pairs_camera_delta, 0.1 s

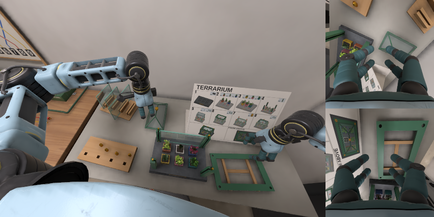R 391 177 510, 0 59 80, -2 80 -59, 46, tips 19 -31 131, 19 31 131, -19 30 131, -19 -30 131. L -71 14 515, 1 61 79, -29 -76 59, 24, tips 19 20 131, 19 -20 131, -19 -20 131, -19 20 131. Base. Head 15 53. Camera 635, 0 -60 -80

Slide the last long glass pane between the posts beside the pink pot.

R: position x=+0 y=+0 z=+0 rotation rx=-0.1 ry=+0.0 rz=+0.0 grip=-1 thumb thumb_x=+0 thumb_y=+0 thumb_z=+0 index index_x=+0 index_y=+0 index_z=+0 middle middle_x=+0 middle_y=+0 middle_z=+0 ring ring_x=+0 ring_y=+0 ring_z=+0 | L: position x=-54 y=-25 z=+23 rotation rx=+0.4 ry=-8.5 rz=-10.5 grip=+1 thumb thumb_x=+0 thumb_y=+1 thumb_z=+0 index index_x=+0 index_y=-1 index_z=+0 middle middle_x=+0 middle_y=+0 middle_z=+0 ring ring_x=+0 ring_y=+1 ring_z=+0 | base forward=+0 left=+0 turn_left=+0.0
